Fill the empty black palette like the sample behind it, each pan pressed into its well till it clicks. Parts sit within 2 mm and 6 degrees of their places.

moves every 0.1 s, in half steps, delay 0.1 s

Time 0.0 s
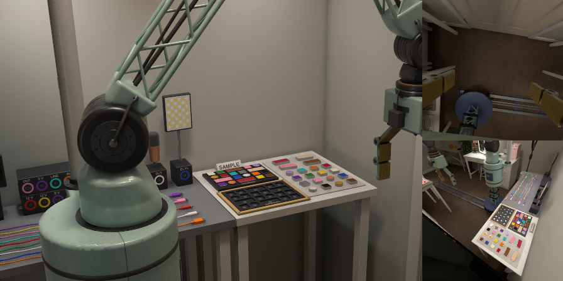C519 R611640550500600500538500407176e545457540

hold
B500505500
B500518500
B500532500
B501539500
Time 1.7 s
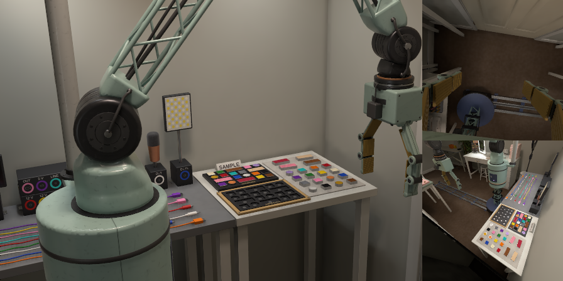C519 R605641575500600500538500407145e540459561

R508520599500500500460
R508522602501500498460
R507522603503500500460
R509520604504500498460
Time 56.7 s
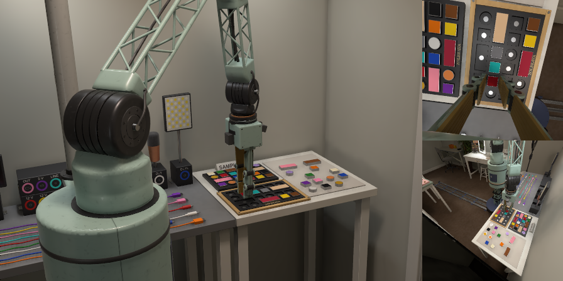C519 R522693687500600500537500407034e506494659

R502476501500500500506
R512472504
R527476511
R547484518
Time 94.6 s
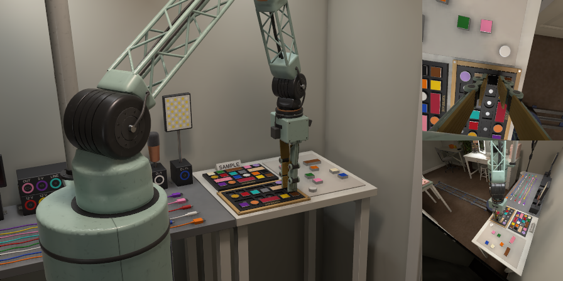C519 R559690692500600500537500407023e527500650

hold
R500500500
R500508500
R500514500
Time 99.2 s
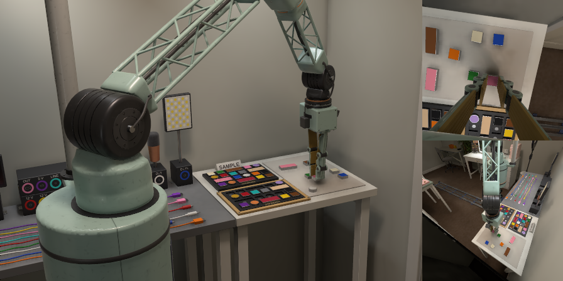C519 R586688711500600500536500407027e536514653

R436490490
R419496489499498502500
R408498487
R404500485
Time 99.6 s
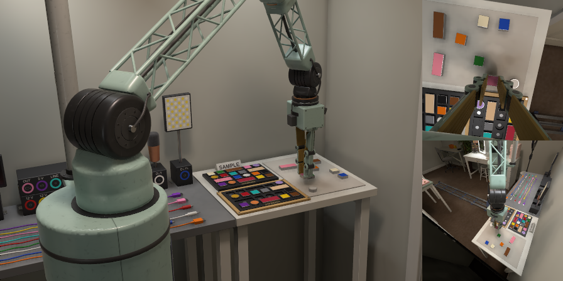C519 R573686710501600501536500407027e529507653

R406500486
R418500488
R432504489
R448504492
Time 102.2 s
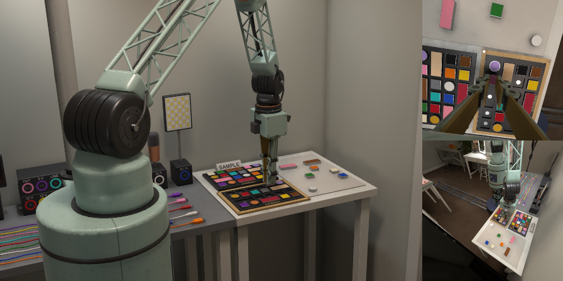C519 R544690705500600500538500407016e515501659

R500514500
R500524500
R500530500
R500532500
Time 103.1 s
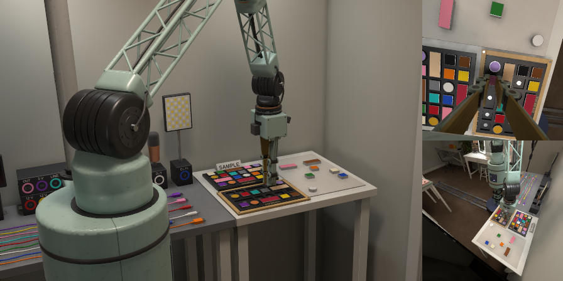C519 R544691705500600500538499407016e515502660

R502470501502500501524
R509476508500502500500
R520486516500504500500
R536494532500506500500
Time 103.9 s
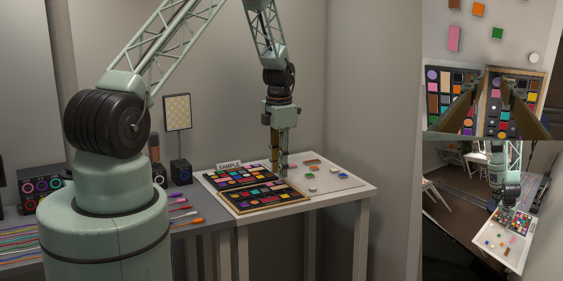C519 R555686715500600499533499406040e519504659

R581502568504504498500
R581502568504506498500
R580502564503506497500
R572504558504506495500
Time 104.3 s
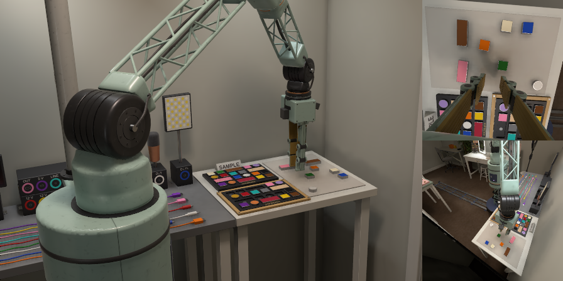C519 R573686729498600499529499404040e527517662

R560504550504506495500
R544506538
R530510527503504497500
R520510516
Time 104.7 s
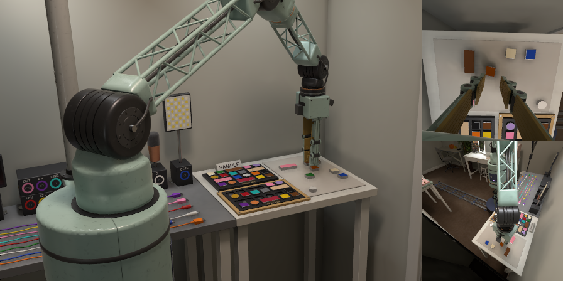C519 R586686739499600498526499403040e532530665

R512508510
R505504504504500498500
R502500501
hold
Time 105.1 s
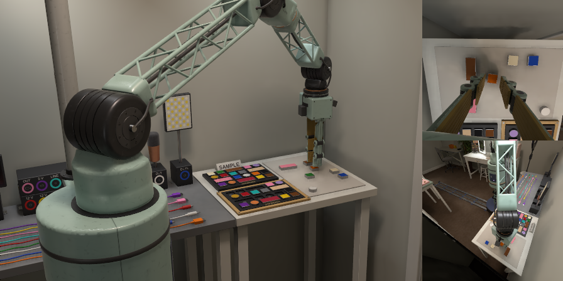C519 R589688742499600499524499403040e533534666

hold
R500514500
R500526500
R500526500
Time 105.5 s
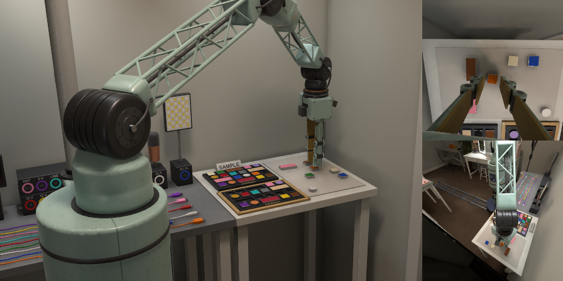C519 R589689742500600500524500403040e533534666

R500512500
hold
hold
R500500500500500500478
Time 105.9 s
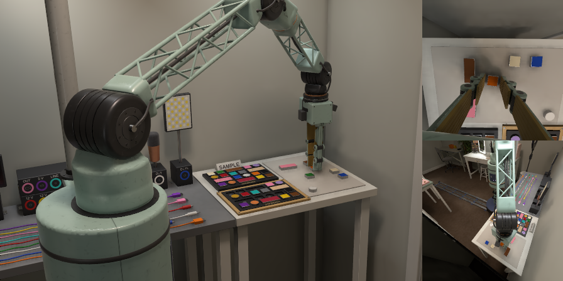C519 R589692742500600500524500403040e534536666

hold
hold
hold
hold
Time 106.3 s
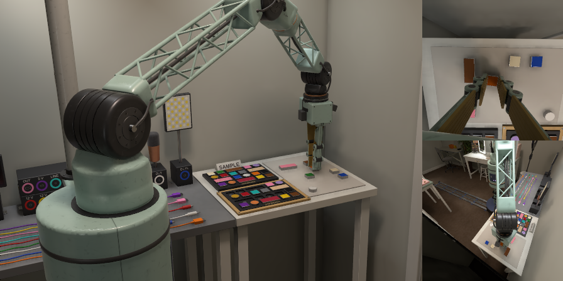C519 R589692742500600500524500403027e534536666

hold
R500498500
R500488500
R498476499
R493472489
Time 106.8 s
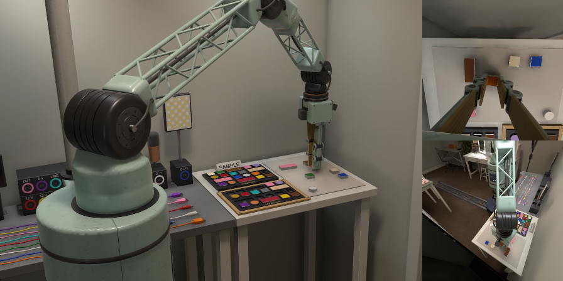C519 R589691742500600500524500403027e534535666

R486476479500496500500
R473482463
R461490446499496502500
R451496433497496500500
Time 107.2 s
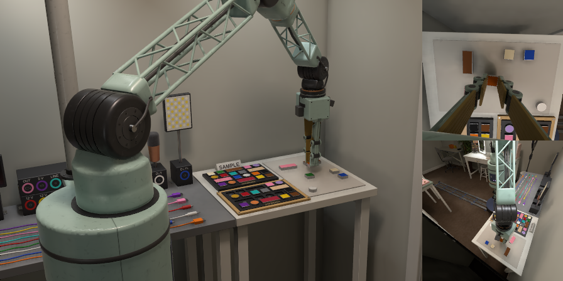C519 R585686736500600501526501404027e532527663

R446498423497496500500
R443498418496496502500
R441498417496494505500
R443500418
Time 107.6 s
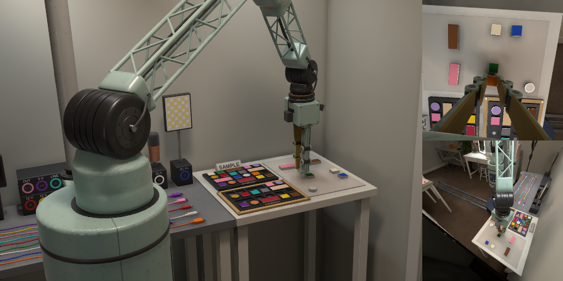C519 R573686719502600502530501405027e528512658

R443500418495496503500
R443500418496496502500
R443500421496496502500
R451502430496496502500
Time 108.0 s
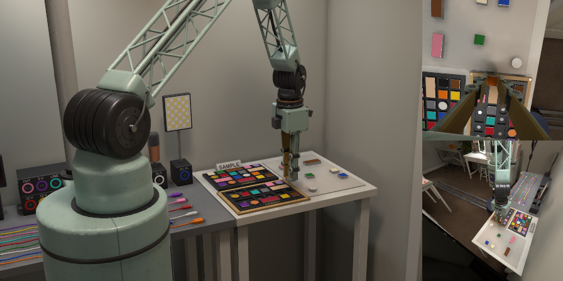C519 R560686702501600502533501406027e524501653

R458504441495494503500
R469504455
R479504468497496503500
R487506482
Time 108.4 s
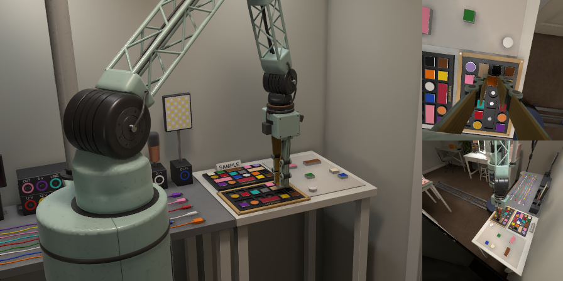C519 R552686690501600501536500407027e522495649

R493508489
hold
hold
hold
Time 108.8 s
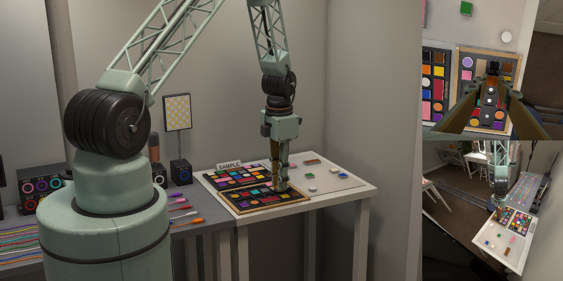C519 R551688688500600500537500407027e522495649

R500510500
R502520501
R502520501
R501510498500500500510
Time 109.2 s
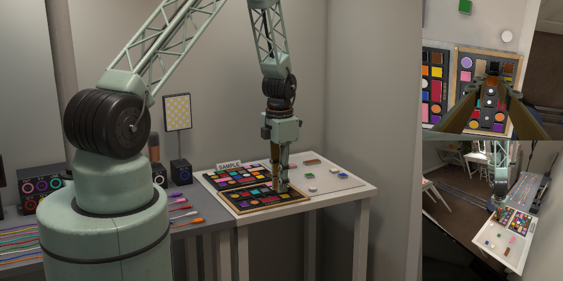C519 R551690688500600500537500407027e523497650

R500504500500500500505
R500502500
hold
hold
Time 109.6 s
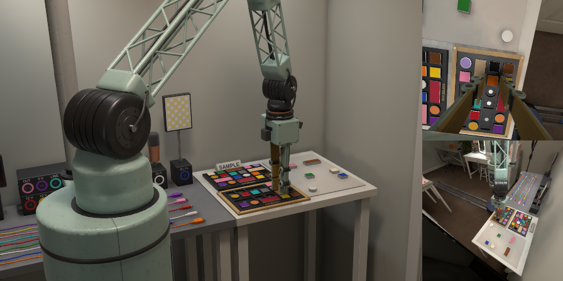C519 R551691688500600500537500407032e523498651

hold
R500500500
R500496500
R500494500500500500484
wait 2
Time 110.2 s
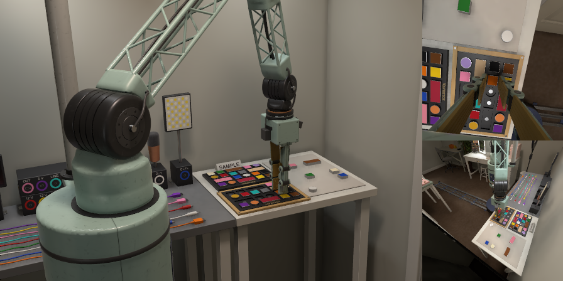C519 R551690688500600500537500407032e523498651

hold
hold
hold
hold
R500504500
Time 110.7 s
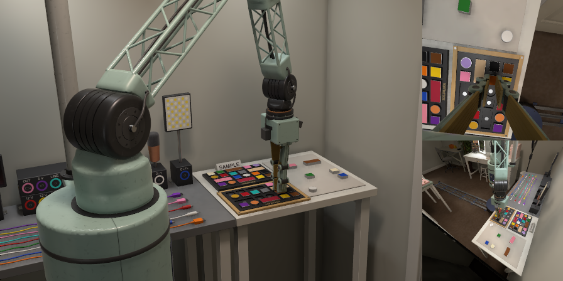C519 R551690688500600500537500407016e523497650

R500512500
R500524500
R500530500
R500532500
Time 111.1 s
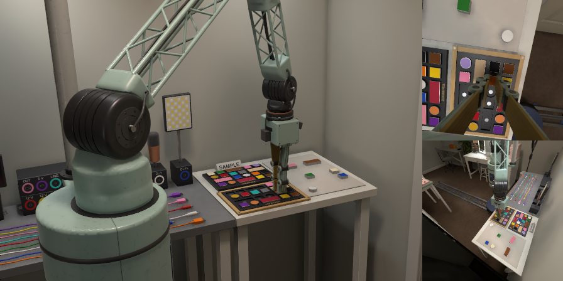C519 R551692688500600500537500407016e524498651

hold
hold
R500512500
R500494500
R500480500
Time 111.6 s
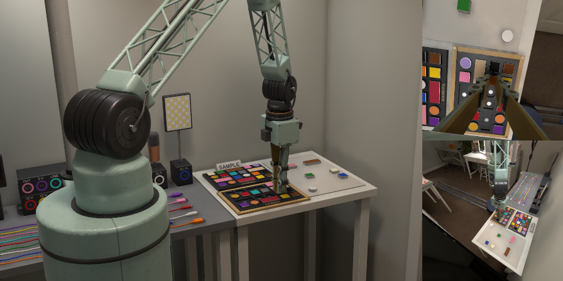C519 R551691688500600500537500407016e523498651

R503470500500500500524
R512476502
R522486505
R539494508500500500500
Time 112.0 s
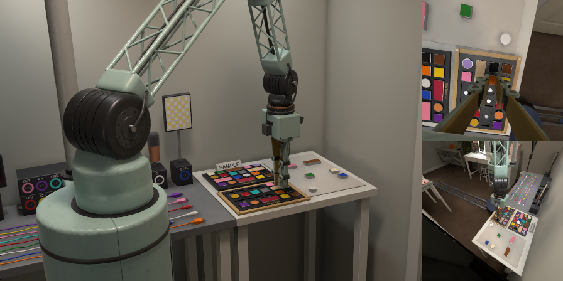C519 R552687688500600500537500407022e523495649

R554498513
R570500515
R579502517
R574502516
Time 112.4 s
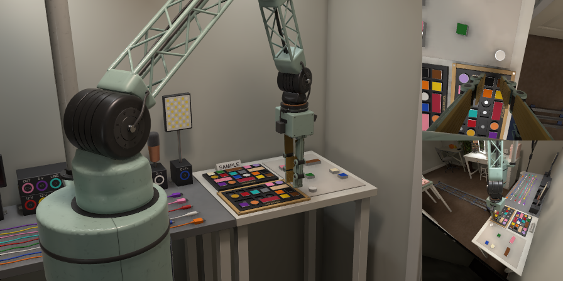C519 R565686691499600500537500407040e528498647

R561504513
R547506509
R533506506
R519508505
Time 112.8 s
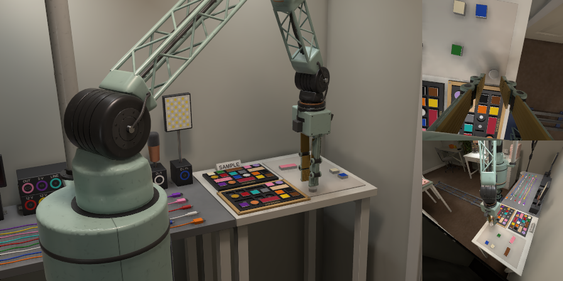C519 R578687694499600500537500407040e535503646

R512508502
hold
hold
hold
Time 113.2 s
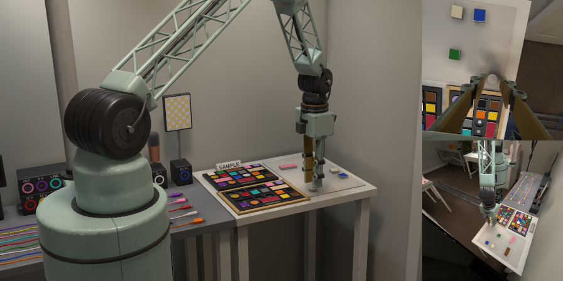C519 R580688694500600500537500407040e536505646

hold
R500516503
R499528502
R500524500
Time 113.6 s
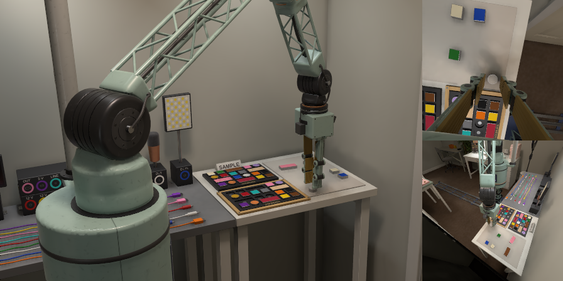C519 R580690694500600500537500407040e537506646

R500510500
R500502500
hold
hold
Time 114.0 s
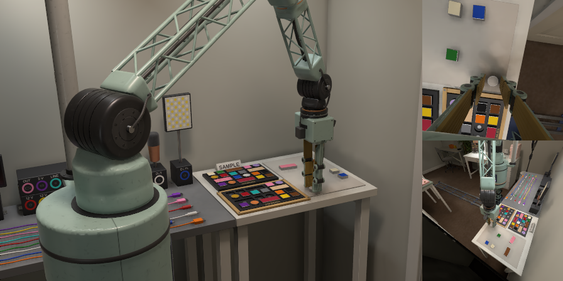C519 R580693694500600500537500407040e537508647

R500500500500500500478
hold
hold
hold
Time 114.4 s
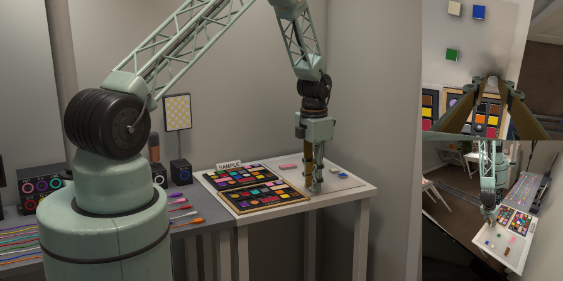C519 R580692694500600500537500407027e537508647

hold
hold
R500492500
R500480500
R494474498
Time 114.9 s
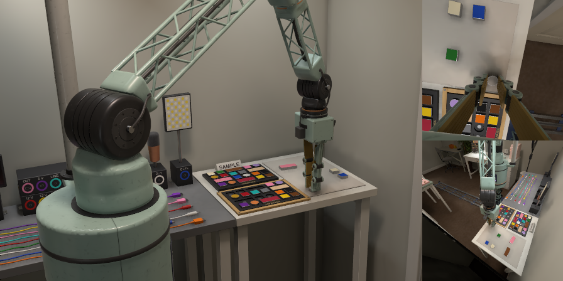C519 R580692694500600500537500407026e537508647

R485474496
R471480492
R452486487
R437496486
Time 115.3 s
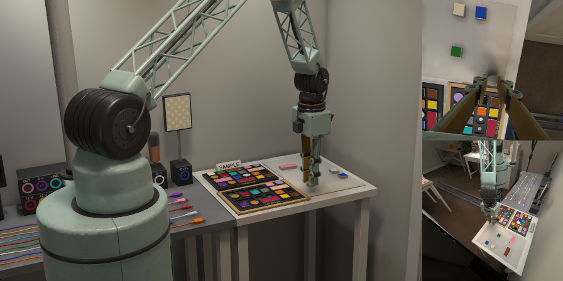C519 R576687693500600500537500407026e534502646

R424498483
R419500479
R418500478
R422500479
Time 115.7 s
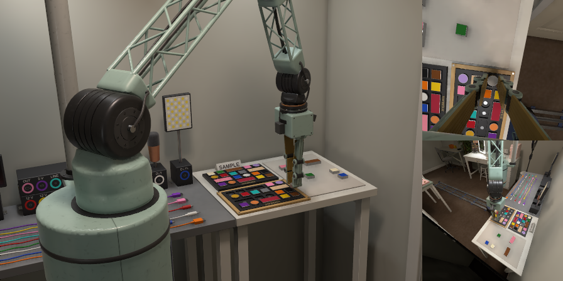C519 R561686689501600501537500407026e526496647

R431502481
R447504486
R462504490
R474506494
